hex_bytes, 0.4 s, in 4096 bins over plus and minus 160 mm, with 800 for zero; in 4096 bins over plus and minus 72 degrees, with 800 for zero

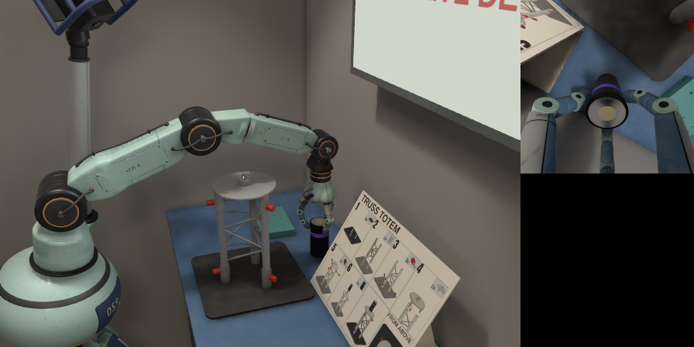R 147 742 1304, -1 100 -1, -38 0 93, 52, tips 0 -34 146, 29 17 146, -30 17 146. Base. Camera 858, -2 40 92, 100 4 0

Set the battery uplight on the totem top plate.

8E69214C08047FD6E1BD4800800800800800800800800800800800800
